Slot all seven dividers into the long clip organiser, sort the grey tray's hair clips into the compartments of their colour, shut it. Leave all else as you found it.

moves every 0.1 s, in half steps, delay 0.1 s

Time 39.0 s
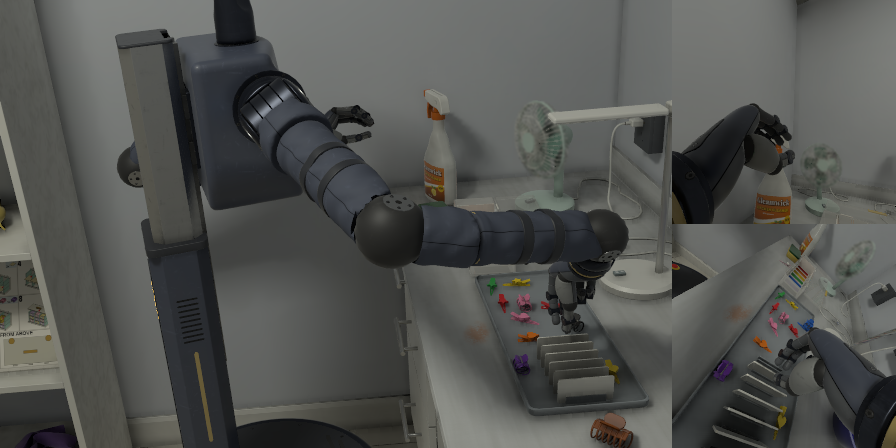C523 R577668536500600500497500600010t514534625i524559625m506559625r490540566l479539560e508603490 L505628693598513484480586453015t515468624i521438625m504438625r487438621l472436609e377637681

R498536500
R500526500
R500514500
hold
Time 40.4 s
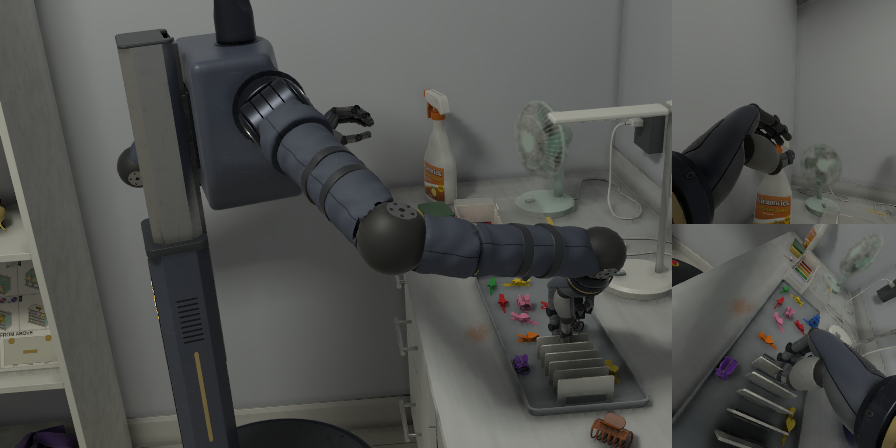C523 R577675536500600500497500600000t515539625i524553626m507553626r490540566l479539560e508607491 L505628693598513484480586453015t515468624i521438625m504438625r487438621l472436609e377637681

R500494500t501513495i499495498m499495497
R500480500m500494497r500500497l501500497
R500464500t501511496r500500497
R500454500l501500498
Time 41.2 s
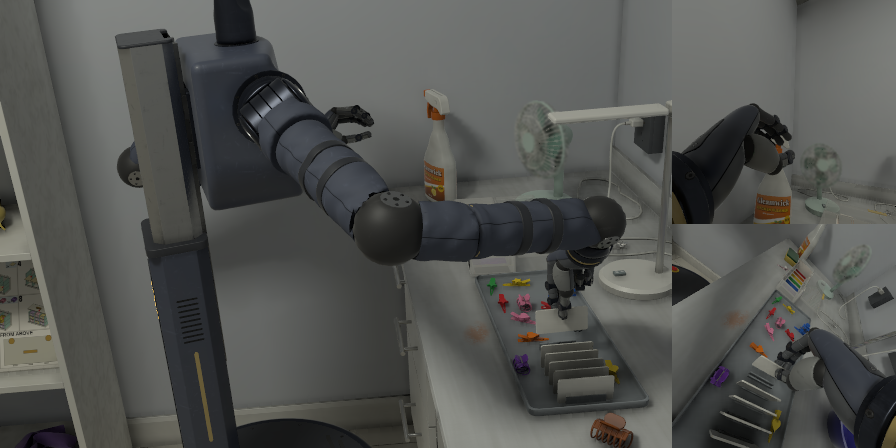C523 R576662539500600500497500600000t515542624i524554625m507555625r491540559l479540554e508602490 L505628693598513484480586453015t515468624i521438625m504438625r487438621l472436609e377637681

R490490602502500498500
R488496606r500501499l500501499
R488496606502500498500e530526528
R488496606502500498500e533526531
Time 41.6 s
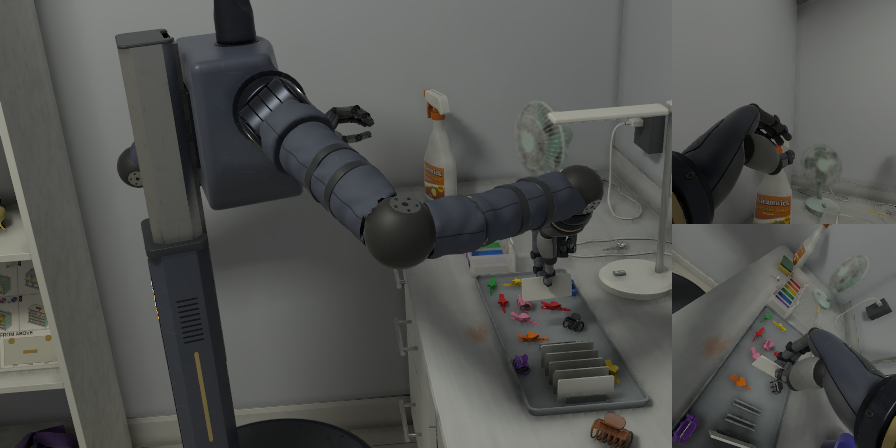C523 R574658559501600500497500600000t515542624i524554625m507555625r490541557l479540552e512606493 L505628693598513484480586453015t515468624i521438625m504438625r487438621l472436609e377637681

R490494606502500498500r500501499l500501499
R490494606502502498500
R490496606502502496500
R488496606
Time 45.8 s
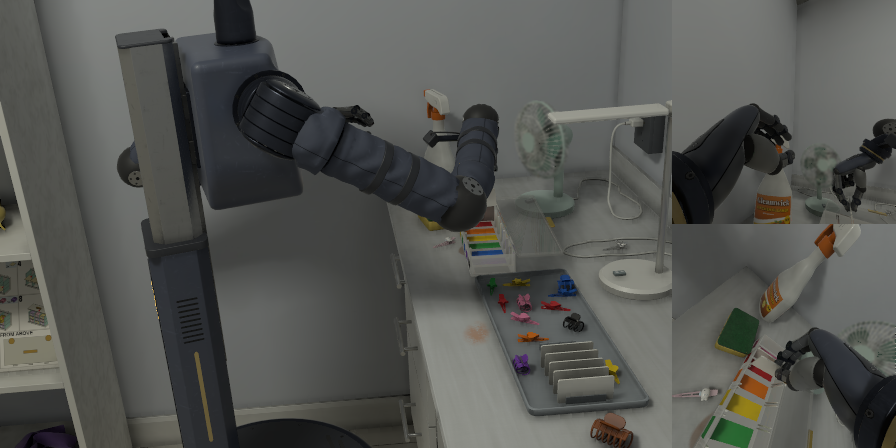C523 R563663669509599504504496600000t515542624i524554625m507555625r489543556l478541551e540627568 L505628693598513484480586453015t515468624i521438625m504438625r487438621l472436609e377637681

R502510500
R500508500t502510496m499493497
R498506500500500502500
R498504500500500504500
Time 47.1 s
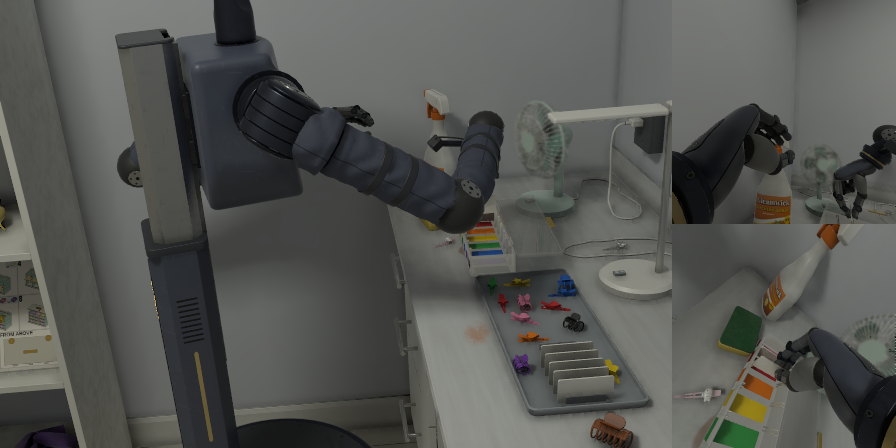C523 R563666669504600504504496600000t515541624i524554624m507554625r489543556l478541551e539629568 L505628693598513484480586453015t515468624i521438625m504438625r487438621l472436609e377637681

R504526498
R500528500502500504500
R498526500
R500522500
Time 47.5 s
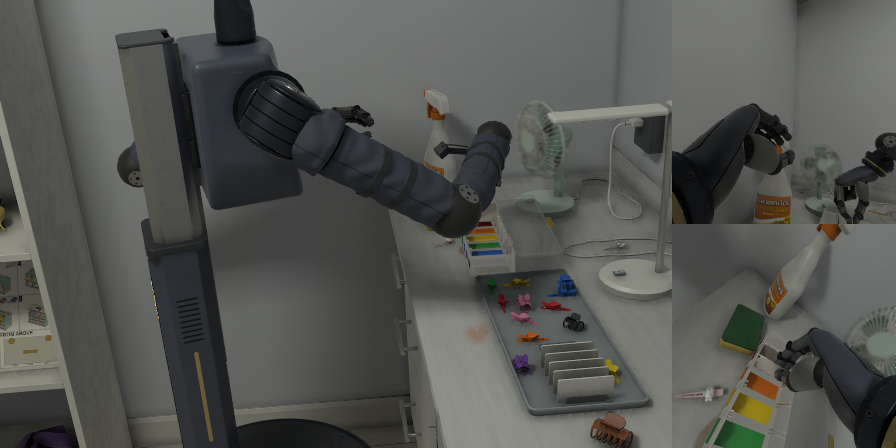C523 R564671669499600507503493600000t515541624i524554624m507554625r489543556l478541551e537631568 L506628693598513484480586453015t515468624i521438625m504438625r487438621l472436609e377637681

R500518500
R500512502
R500506502
Ri499496499
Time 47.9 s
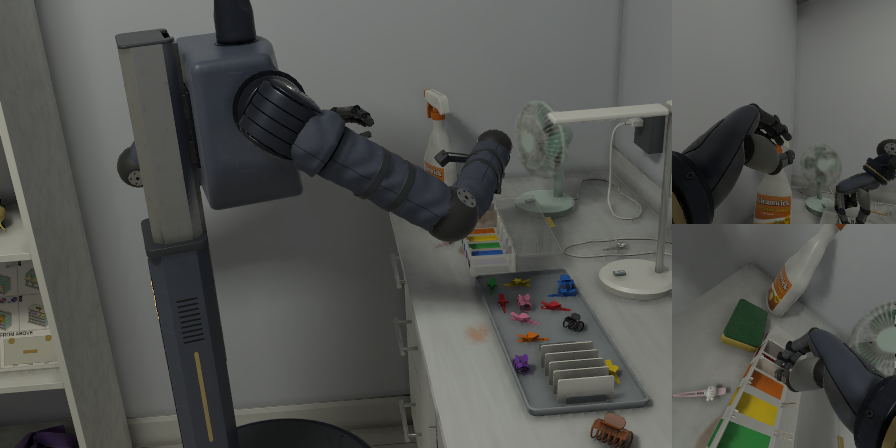C523 R564675669498600507503493600000t515540624i524553624m506553625r489543556l478541551e536632569 L505628693598513484480586453015t515468624i521438625m504438625r487438621l472436609e377637681

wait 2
R500500500t501506498i499498499m500498499
R500496500t500501500i500500499m500500501
R500490500t500499500i500502500m500501500
R500480500t500497500i500503500m500503500
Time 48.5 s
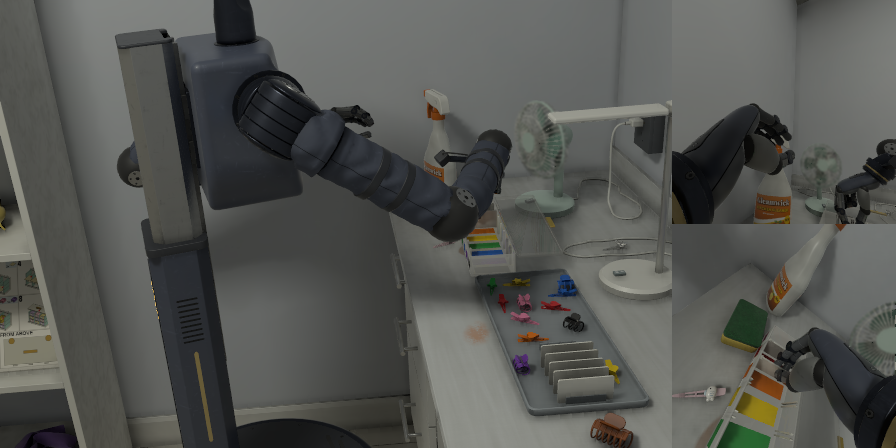C523 R564675669499600507503493600000t515540624i524554625m507554625r489543556l478541551e536632569 L505629693598513484480586453015t515468624i521438625m504438625r487438621l472436609e377637681

R500460496t500497499i500504500m500504499
R502446486i500501500e520476484
R505456450498498500500t500498500i500501500m500502500r500499502l500499501
R509474414t500498501i500501501r500498506l501498505
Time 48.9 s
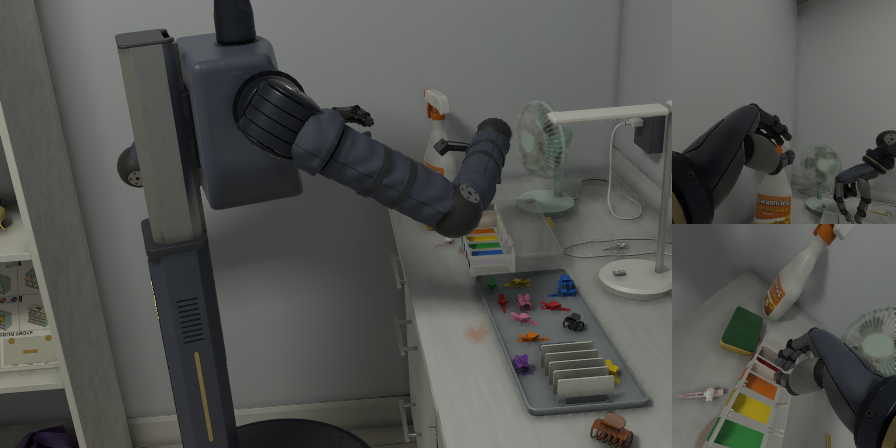C523 R564667668499600507504493600006t515536624i524557624m507558625r489543556l478541551e539629567 L505629693598513484480586453015t515468624i521438625m504438625r487438621l472436609e377637681

R510488394r500500505l500499504
R510496390498498500500t500499500m500501500r500499503
R510500390i500501500r500500502l500500502
R510500392r500500502
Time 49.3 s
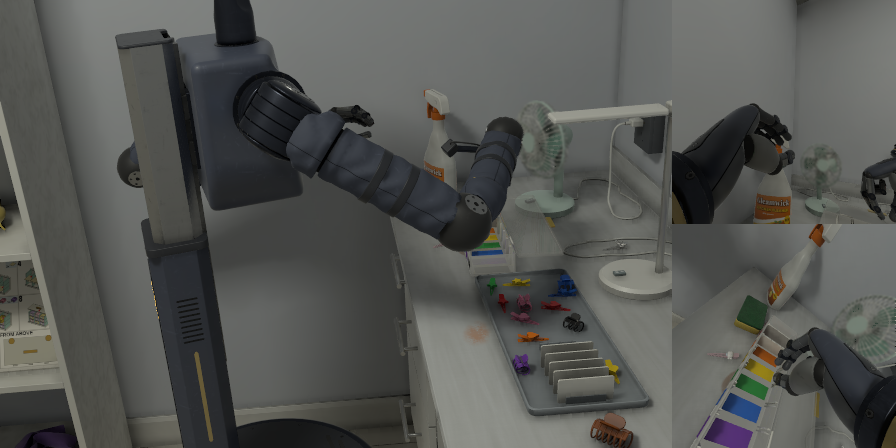C523 R566663647499600506502494600009t515534625i524558625m507559625r490541561l478540555e538628548 L505628693598513484480586453015t515468624i521438625m504438625r487438621l472436609e377637681

R512500390498498502500r500500502
R510500390r500500502l501500502
R510500390498498500500r500500502
R510500390
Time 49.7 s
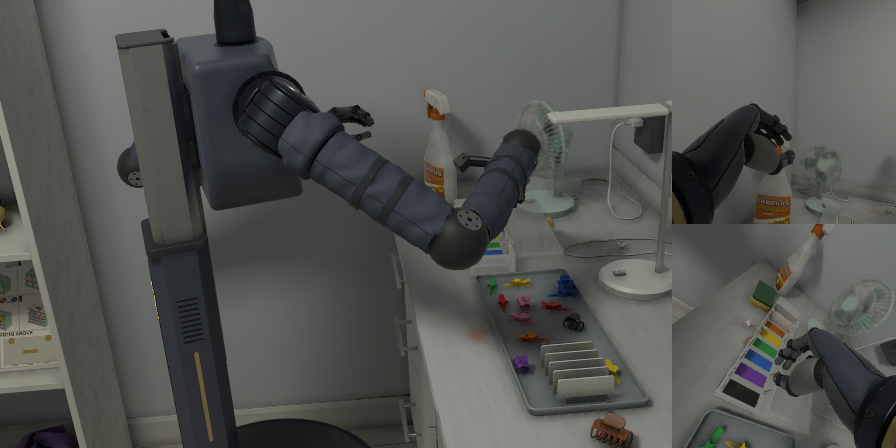C523 R568663624499600505501495600010t515534624i524559625m507559625r490541564l478540558e533626529 L505628693598513484480586453015t515468624i521438625m504438625r487438621l472436609e377637681

R510498390496498500500r500499501l500500501
R512498392
R512498392r500499501e465462433
R510500390498498500500
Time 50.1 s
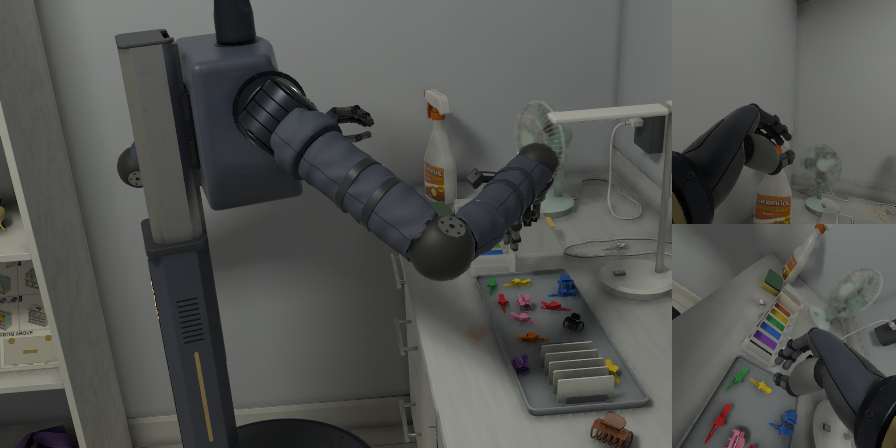C523 R570663600499600504500496600010t515534624i524559625m507559625r490540566l478540559e525621512 L505628693598513484480586453015t515468624i521438625m504438625r487438621l472436609e377637681

R510500390
R510498390
R512498390498498500500
R510500392
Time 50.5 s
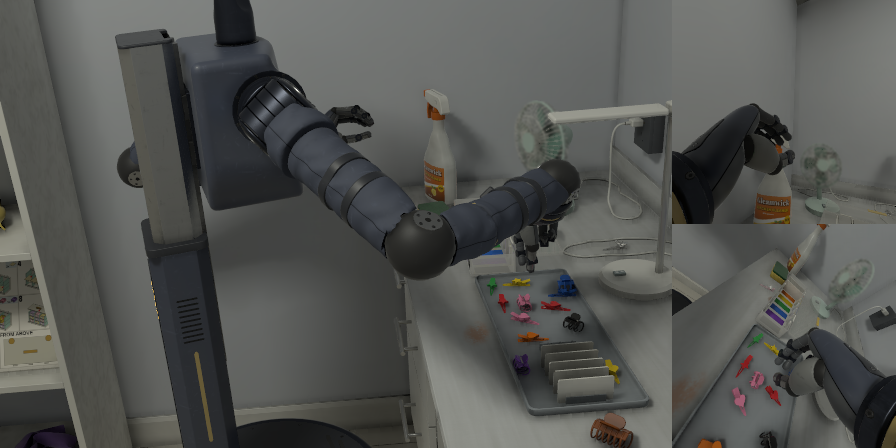C523 R572662576500600503499497600010t515534624i524559625m507559625r490540566l478540559e517613499 L505628693598513484480586453015t515468624i521438625m504438625r487438621l472436609e377637681

R510500392
R510498390496498500500
R510498390
R510500396
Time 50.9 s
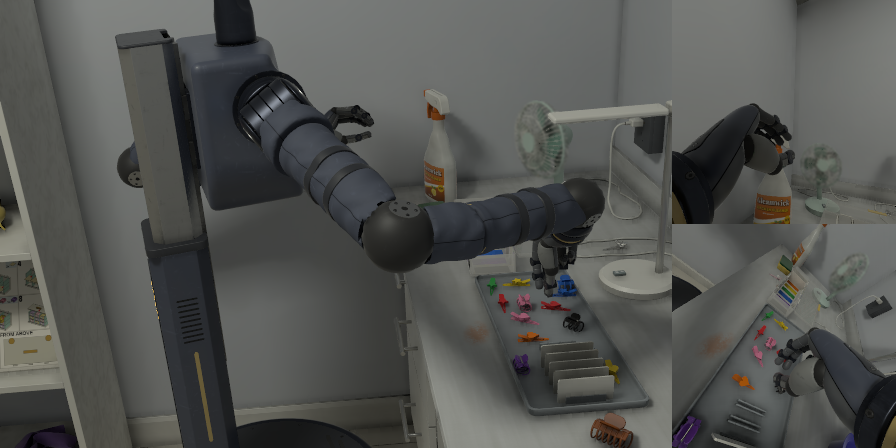C523 R575662552500600502498498600010t515534624i524559625m507559625r490540566l478540559e510606492 L505628693598513484480586453015t515468624i521438625m504438625r487438621l472436609e377637681

R509506410
R507514428498498500500
R505526456
R504532478
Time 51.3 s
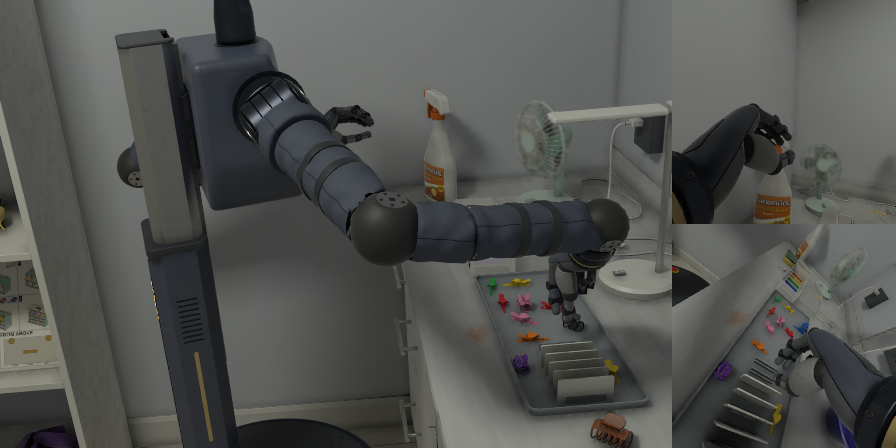C523 R577663533500600501497499600010t515534624i524559625m507559625r490540566l478540559e506602489 L505628693598513484480586453015t515468624i521438625m504438625r487438621l472436609e377637681

R500524492
hold
hold
hold
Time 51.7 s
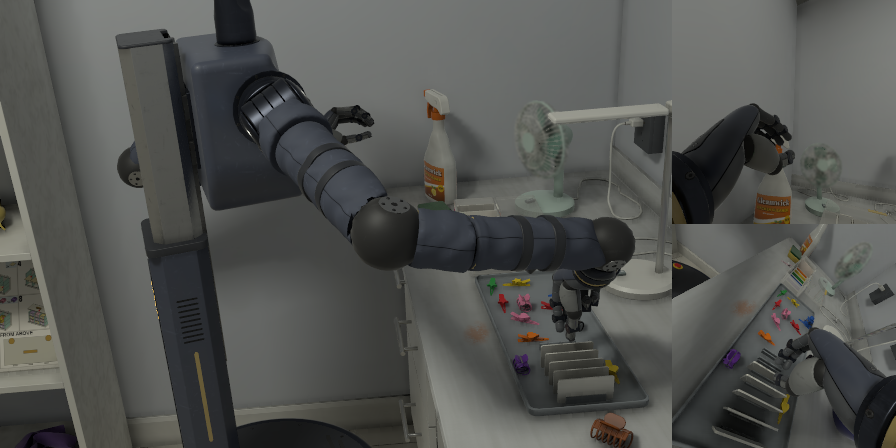C523 R577668530500600501497499600010t515534624i524559625m507559625r490540566l478540559e507604490 L506628693598513484480586453015t515468624i521438625m504438625r487438621l472436609e377637681

hold
R500518500e504500502
R500534500
R500534502
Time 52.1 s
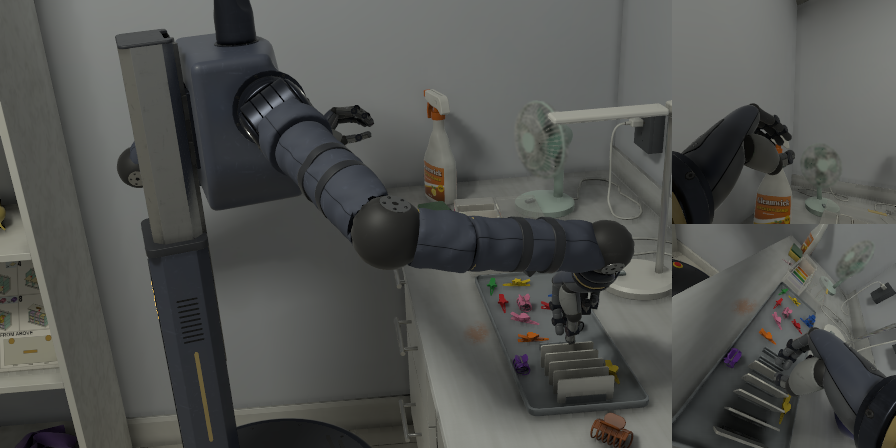C523 R577671530500600500497500600010t515534624i524559625m507559625r490540566l478540559e507604490 L505628693598513484480586453015t515468624i521438625m504438625r487438621l472436609e377637681

R500524500
R500514500
hold
hold
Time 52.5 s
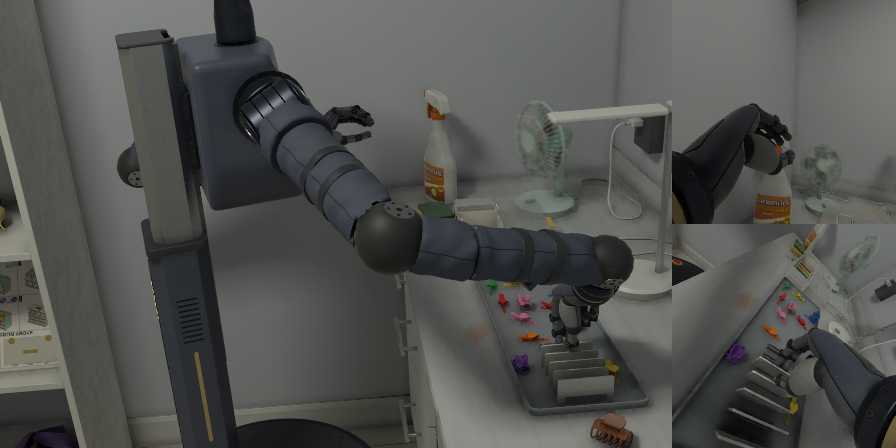C523 R577675530500600501497499600010t515534624i524559625m507559625r490540566l478540559e508606491 L505628693598513484480586453015t515468624i521438625m504438625r487438621l472436609e377637681

hold
Rt500505500i500495500m500496500
hold
Rt500505500i500494500m500496500
Rt500504500i500494500m500496500
Rt500501500i500497500m500496501
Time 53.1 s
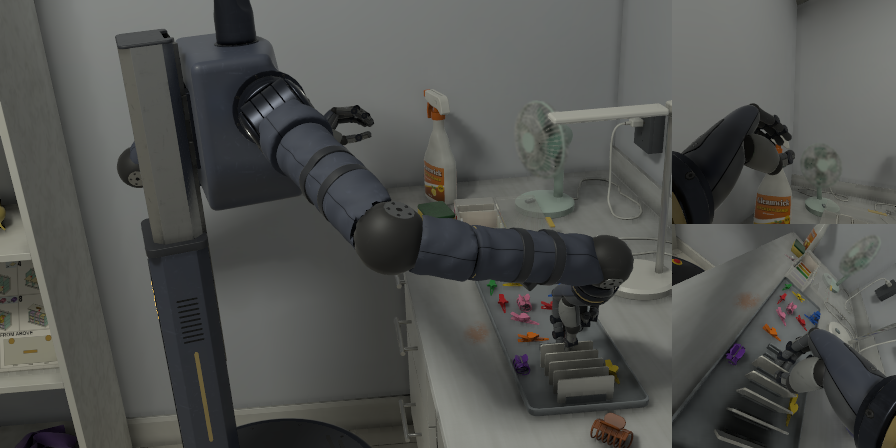C523 R577675530500600500497500600001t515539624i524555626m507555625r490540566l478540559e508606491 L505628693598513484480586453015t515468624i521438625m504438625r487438621l472436609e377637681

Rt500502499m499500500
Rt501507497i498497498m499499498r500500499l501500499
Rt501512496i498495498m499498498r500500497l501500497
R500492500t501512496i498494498m500496498
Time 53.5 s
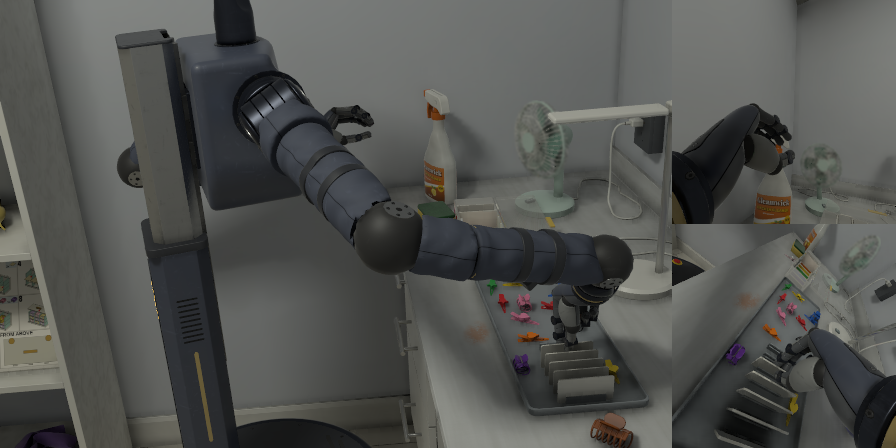C523 R577675530500600500497500600000t515539624i524553626m506554625r490540566l478540559e508606491 L505628693598513484480586453015t515468624i521438625m504438625r487438621l472436609e377637681

R500480500i499493497r500500497l501500497
R500466500r500500497
R500456500i498493497l500500498
R498446510i498494498r500500497l500500498
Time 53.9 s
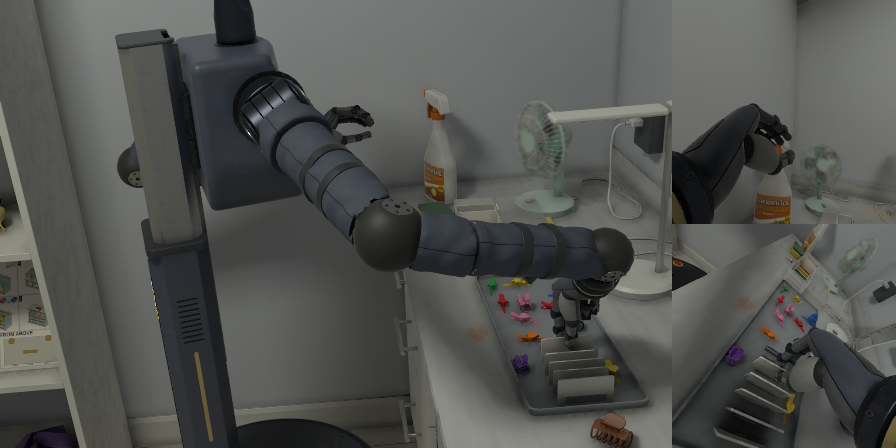C523 R577671530500600500497500600000t515540624i524552625m506554625r490540562l479540556e507604490 L505628693598513484480586453015t515468624i521438625m504438625r487438621l472436609e377637681

R496440528
R493450554500502500500r500501497l500501498
R491474582
R490490600502500498500
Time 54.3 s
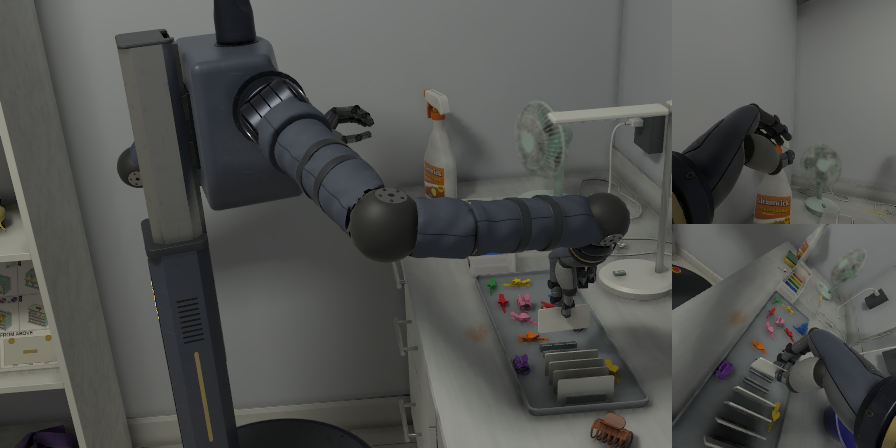C523 R576660536500600500497500600000t515540624i524552626m506554625r490540559l479540553e506600489 L505628693598513484480586453015t515468624i521438625m504438625r487438621l472436609e377637681

R490496604r500501499l500501498
R488496604502502498500
R488494604502502498500
R488494604502502498500m499495498r500501499e530524528
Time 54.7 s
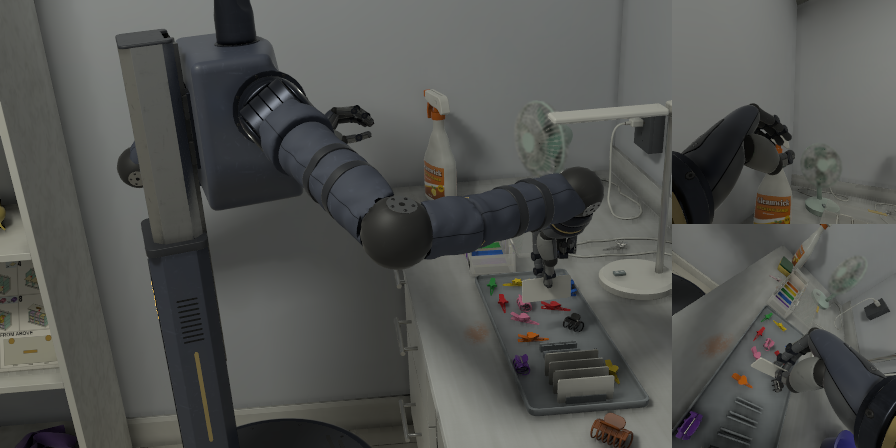C523 R574658557501600501498499600000t515540624i524552626m506554625r490541557l478541551e510605492 L506628693598513484480586453015t515468624i521438625m504438625r487438621l472436609e377637681

R490494604502500496500
R490496604502500496500
R488496604
R488494604502502498500
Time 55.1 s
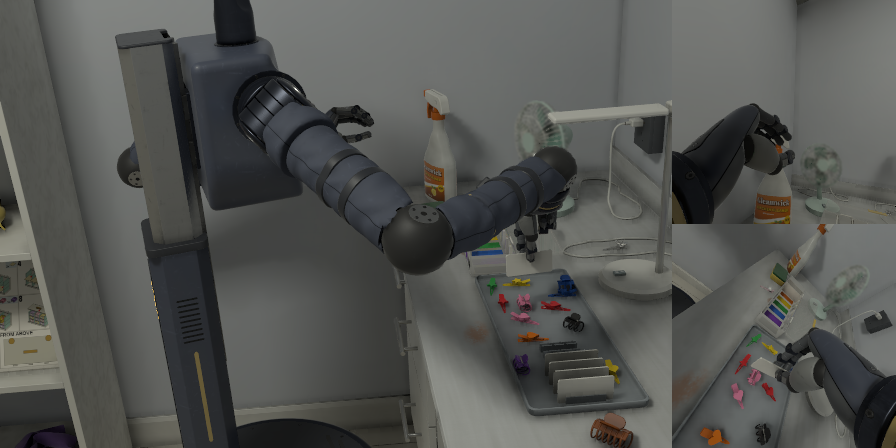C523 R572657580503600502498498600000t514540624i524552626m506554625r490542556l478542551e518612500 L505628693598513484480586453015t515468624i521438625m504438625r487438621l472436609e377637681

R488494604504502498500
R488496604
R488496602502500496500
R488496602
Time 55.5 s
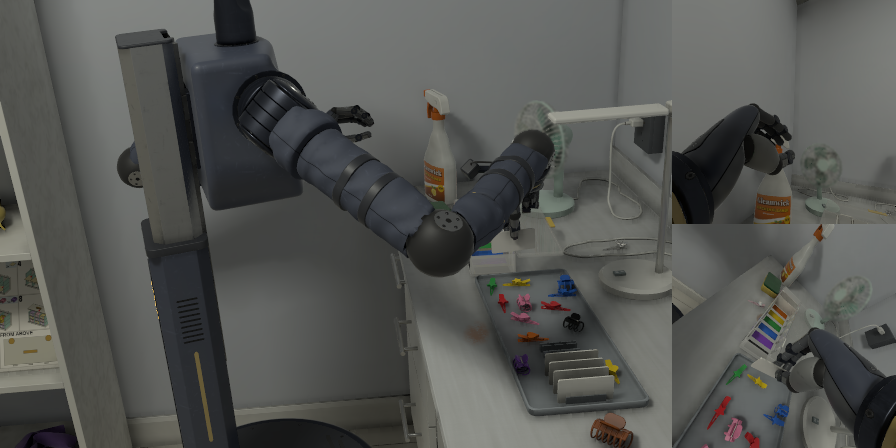C523 R569656603504600503499497600000t514540624i524552626m506554625r490542556l478542551e527619512 L505628693598513484480586453015t515468624i521438625m504438625r487438621l472436609e377637681

R488494604502502498500
R490494604502502498500
R488494602502502496500
R488494602
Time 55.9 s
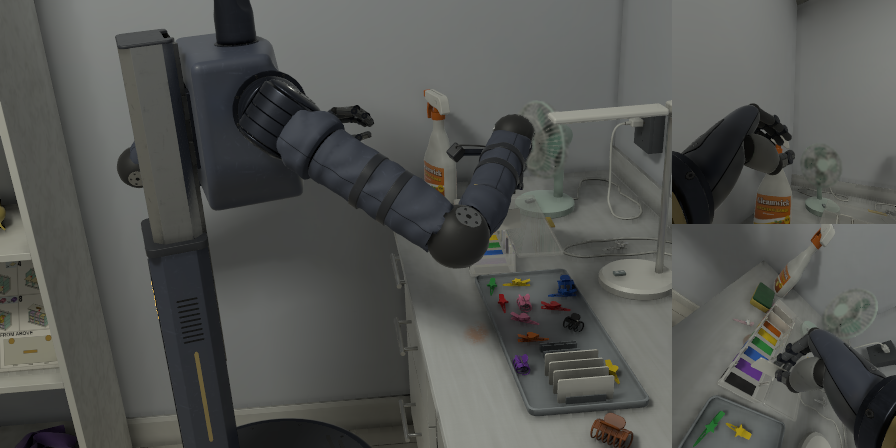C523 R567655625506600504500496600000t514540624i524552626m506554625r490542556l478542551e535624529 L505628693598513484480586453015t515468624i521438625m504438625r487438621l472436609e377637681

R488496604502500498500
R490496602502500498500e521500584
R490496596504502496500
R489504578
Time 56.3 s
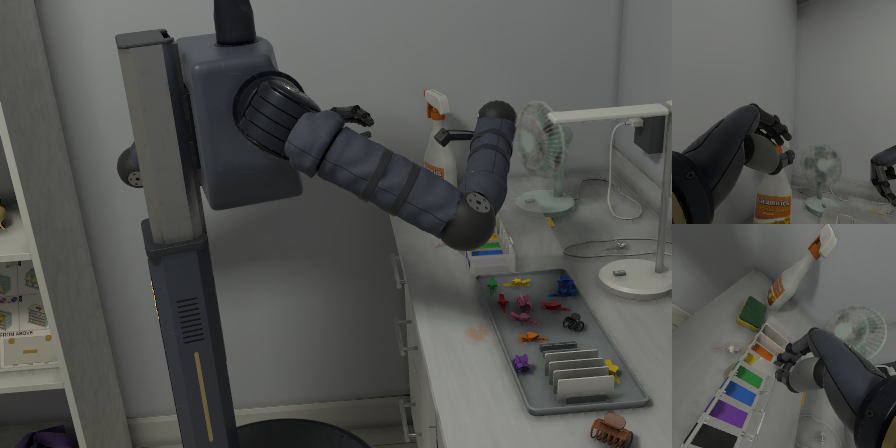C523 R564654647507600505500495600000t514540624i524552626m506554625r490542556l478542551e540626548 L505628693598513484480586453015t515468624i521438625m504438625r487438621l472436609e377637681

R493522550t502510497m500494497r499501499
R496530526
R498528508
R500522500
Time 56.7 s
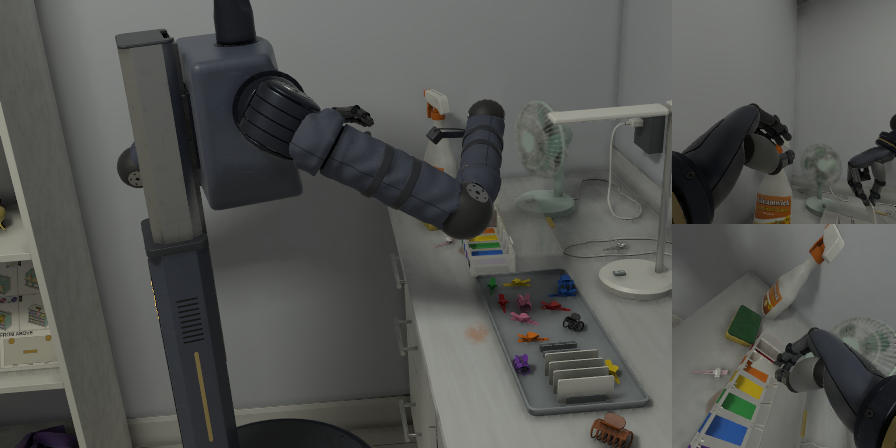C523 R563658660509599506501494600000t514540624i524552626m506554625r490543556l478542551e540627558 L505628693598513484480586453015t515468624i521438625m504438625r487438621l472436609e377637681

R500518498
R500514498
hold
hold
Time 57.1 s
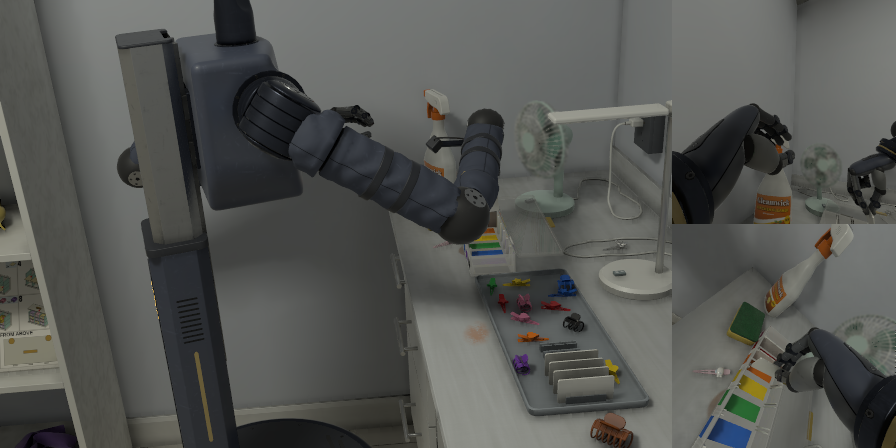C523 R563662660509599506501494600000t515540624i524552626m506554625r489543556l478542550e539629558 L505628693598513484480586453015t515468624i521438625m504438625r487438621l472436609e377637681

hold
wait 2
R500500502500504500500
R500500502500510498500
R498498502500510498500
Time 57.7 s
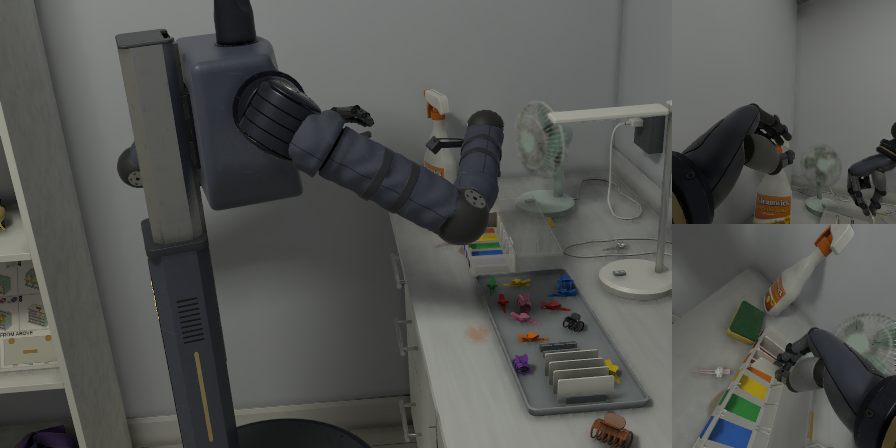C523 R563662660509599506503494600000t515540624i524552626m506554625r489543556l478542550e539629558 L505628693598513484480586453015t515468624i521438625m504438625r487438621l472436609e377637681

R500498500500508500500
hold
R500500500500502500500
hold
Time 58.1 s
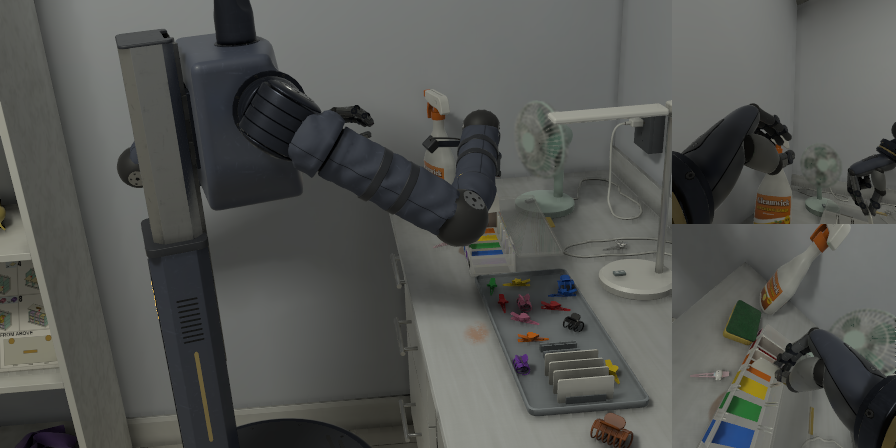C523 R563662660510599505508494599000t515540624i524552626m506554625r489543556l478542550e539630558 L505628693598513484480586453015t515468624i521438625m504438625r487438621l472436609e377637681

hold
hold
R500502500
R500506500
R500510500
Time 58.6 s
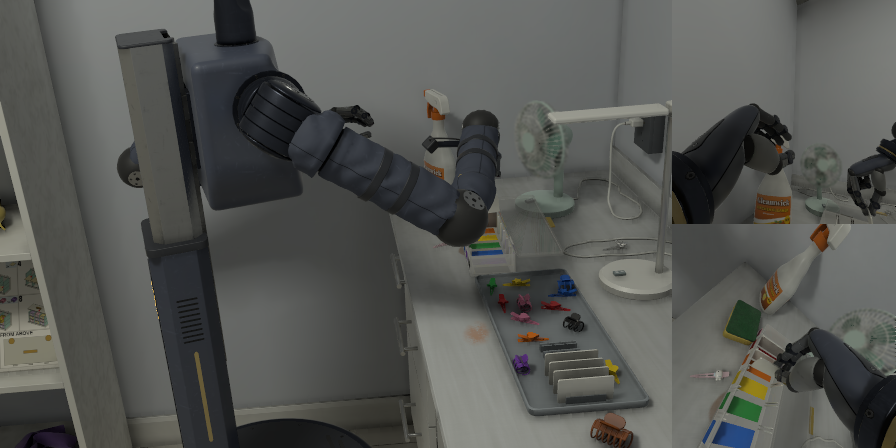C523 R563662660510599505508494599000t515540624i524552626m506554625r489543556l478542550e539630558 L505628693598513484480586453015t515468624i521438625m504438625r487438621l472436609e377637681

R500510500
R498508500
R498506500500502502500
R498506500500502504500
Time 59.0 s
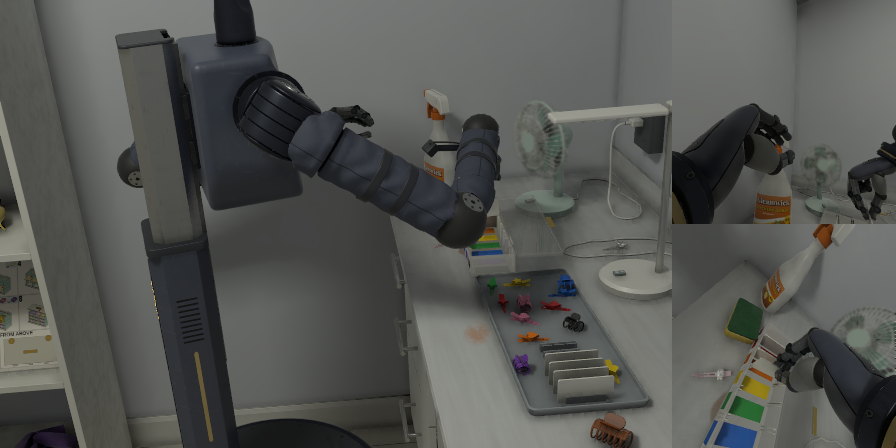C523 R563664660510599505509494599000t515540624i524552626m506554625r489543556l478542550e538631558 L505628693598513484480586453015t515468624i521438625m504438625r487438621l472436609e377637681

R502506500500500504500
R502506500500500506500
R502506500500500506500
R502504500t501510497
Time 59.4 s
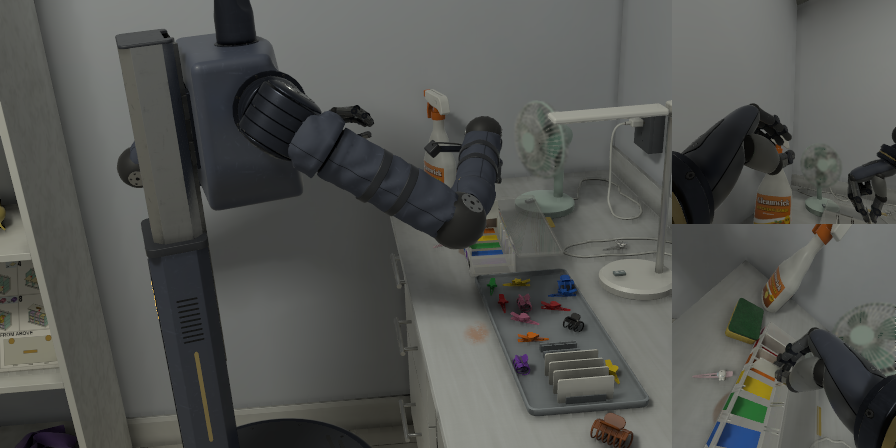C523 R563666660506600505510494599000t515540624i524552626m506554625r489543556l478542550e538631558 L505628693598513484480586453015t515468624i521438625m504438625r487438621l472436609e377637681

hold
hold
R502508498502500506500
R504518498504500510500
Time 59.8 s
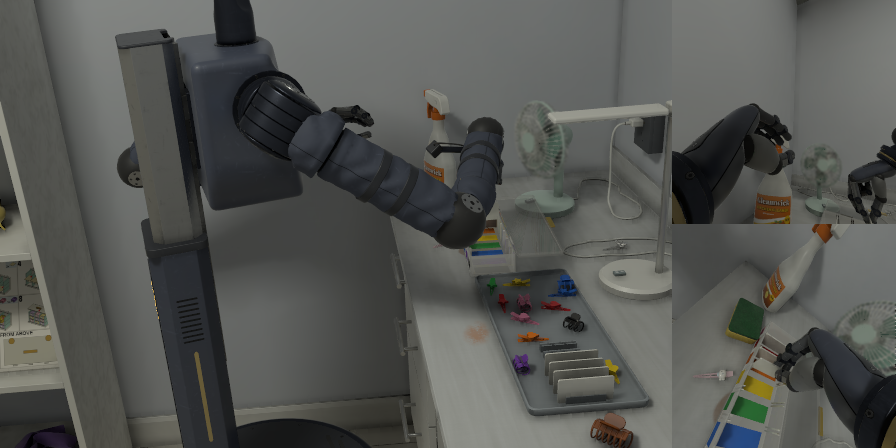C523 R563666660505600505509494599000t514540624i524552626m506554625r489543556l478542550e538631558 L505628693598513484480586453015t515468624i521438625m504438625r487438621l472436609e377637681

R504526498
R502528500
R498526500500500502500
R500524500
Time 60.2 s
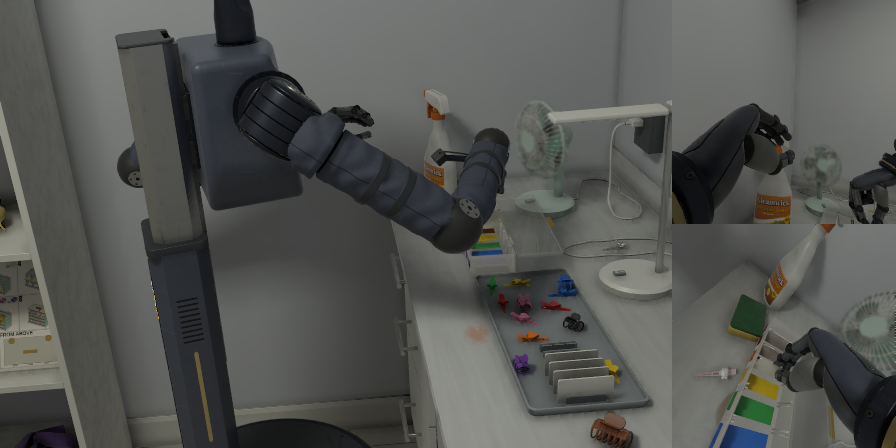C523 R564672660501600507510493599000t514540624i524552626m506554625r489543556l478542550e536633558 L505628693598513484480586453015t515468624i521438625m504438625r487438621l472436609e377637681

R500518500500500500500
R500512500
hold
hold
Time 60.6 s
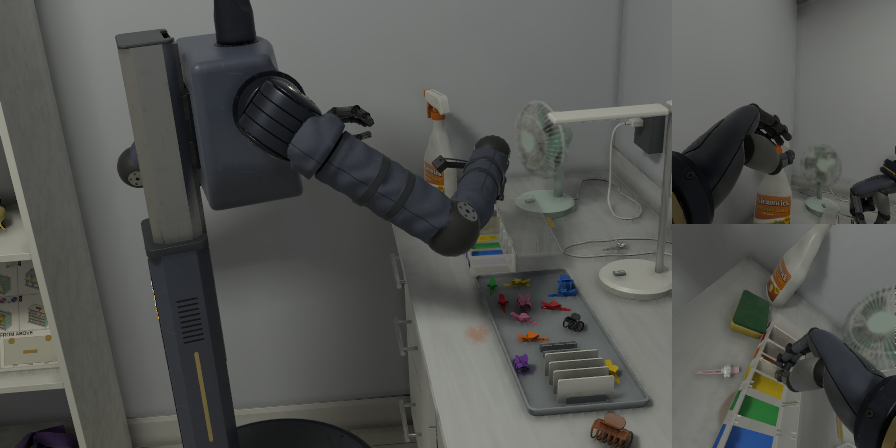C523 R563675660500600507510493599000t514540624i524552626m506553625r489543556l478542550e535634559 L505628693598513484480586453015t515468624i521438625m504438625r487438621l472436609e377637681

hold
R500500500t501508497i499496498m500496498
R500496500t500503499i500499499m500499499
R500490500t500499500i500501500m500501500
R500480500t500498500i500502500m500502500
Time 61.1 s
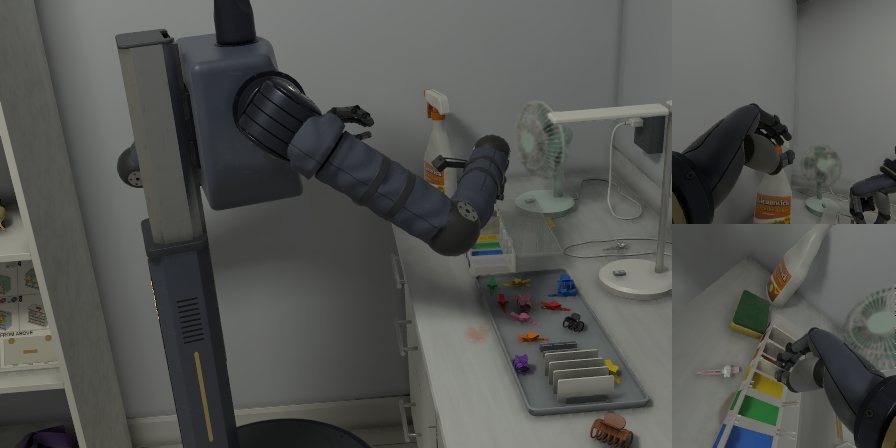C523 R563674660500600507510493599000t514539624i524553625m506554625r489543556l478542550e535634559 L505629693598513484480586453015t515468624i521438625m504438625r487438621l472436609e377637681

R500462498t500497500i500503500m500503500
R502448488t500496500i500504500m500504500
R505456454i500505500m500502500r500499502l500499501
R509472420498498500500t501498500m500501500r500499504l500499503
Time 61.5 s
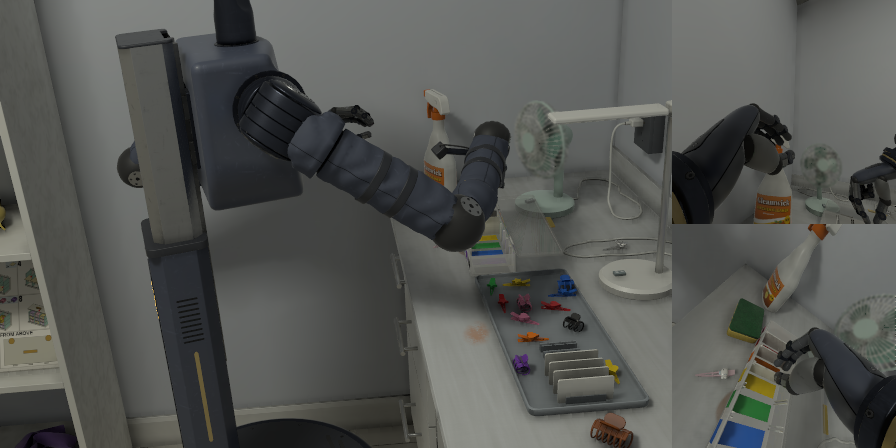C523 R564666658500600507510493599007t514535624i524557625m506558625r489543556l478542551e537632557 L505628693598513484480586453015t515468624i521438625m504438625r487438621l472436609e377637681

R510488398498496500500m500501500l501498506
R510496392r500499506l500500504
R510500392498496502500r500500504l500500502
R512498394r500501503l500500502e481476412
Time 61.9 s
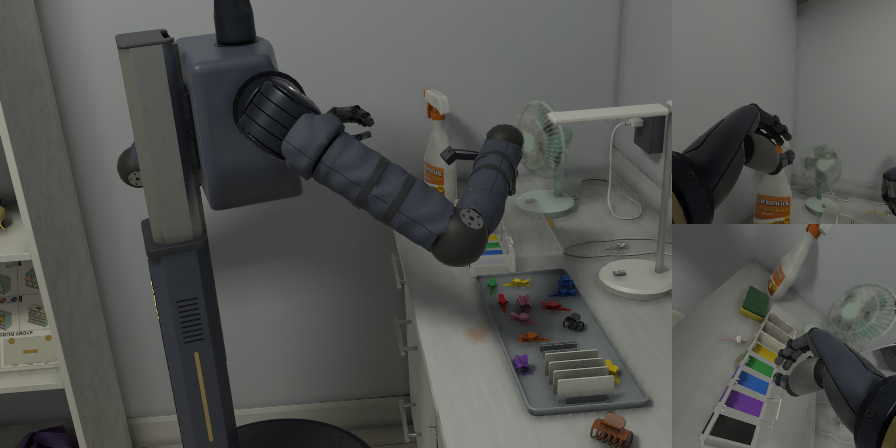C523 R566663636501600506508494599010t515534624i524559625m506559625r490541562l478540556e535630540 L505628693598513484480586453015t515468624i521438625m504438625r487438621l472436609e377637681

R512498394498496500500r500500502
R512498392498496500500
R510500392l501500502
R510500392496498502500r500499501
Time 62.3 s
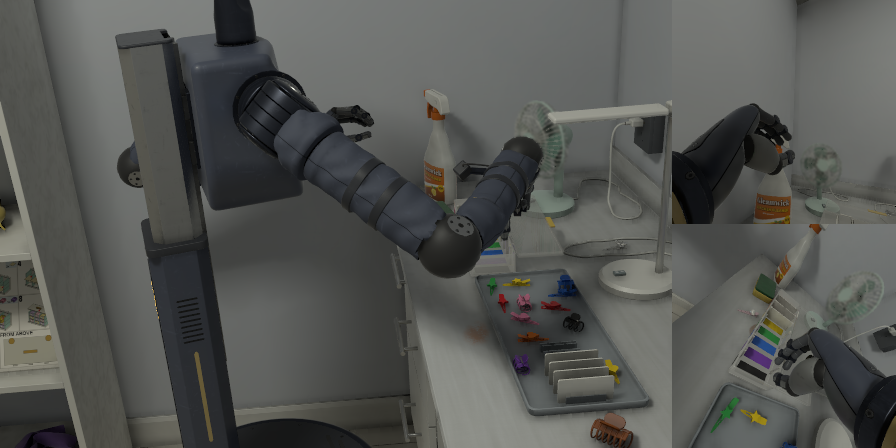C523 R568663613500600505505495600010t515534624i524559625m506559625r490541564l478540558e530625521 L505628693598513484480586453015t515468624i521438625m504438625r487438621l472436609e377637681

R510500392496496500500
R510498392r500499501l500499501
R512498394498498500500r500500501
R512500394498496502500
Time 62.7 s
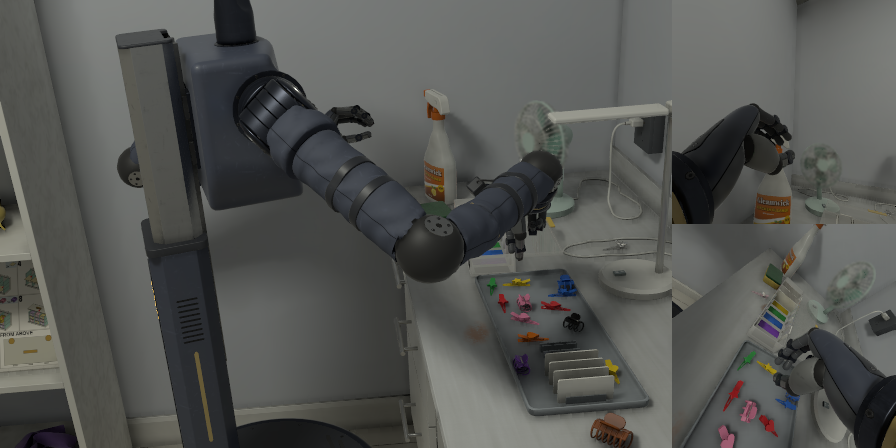C523 R570663589501600504503496600010t515534624i524559625m506559625r490540566l478539560e521618506 L505628693598513484480586453015t515468624i521438625m504438625r487438621l472436609e377637681

R510500392498496502500l501500500
R510498392498498500500
R512498392496498500500
R512500392
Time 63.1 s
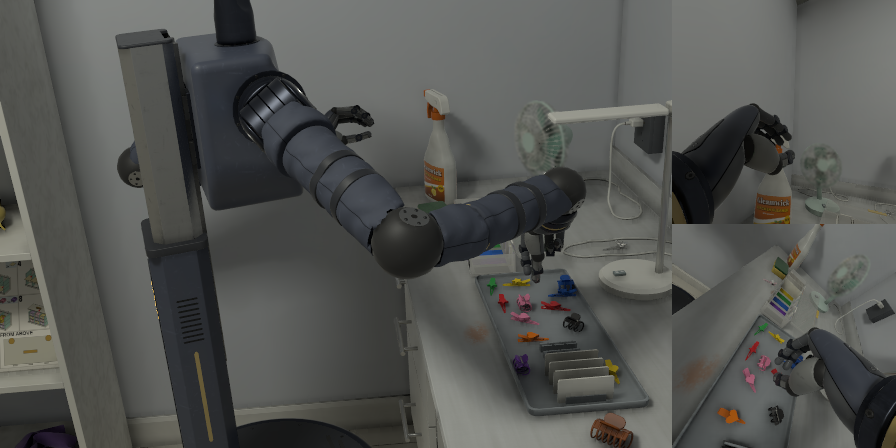C523 R573662566500600502501498600010t515534624i524559625m506559625r490540566l479539560e513610496 L505628693598513484480586453015t515468624i521438625m504438625r487438621l472436609e377637681

R510500394498496500500
R510498394498496500500
R510498394e488470484
R510500396498498500500e490474488
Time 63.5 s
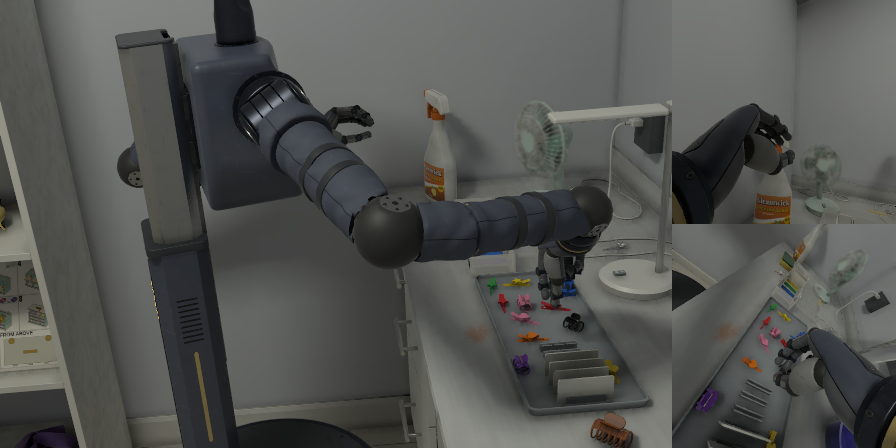C523 R575662543500600501499499600010t515534624i524559625m506559625r490540566l479539560e507604490 L505628693598513484480586453015t515468624i521438625m504438625r487438621l472436609e377637681

R511506412498496500500e494486494
R507514432e502498500
R503526458e500508502
R502532480498500500500
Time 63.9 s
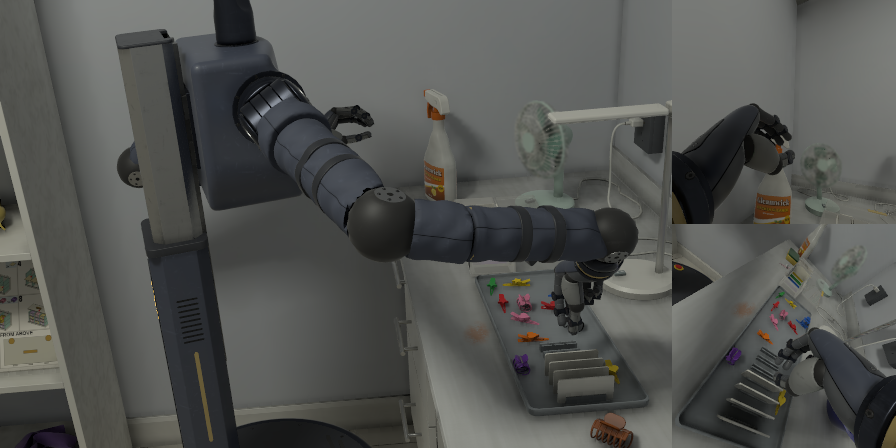C523 R577664525500600501497499600010t515534624i524559625m506559625r490540566l479539560e506600488 L505628693598513484480586453015t515468624i521438625m504438625r487438621l472436609e377637681

R500524494
R500508498498500500500
hold
hold
hold
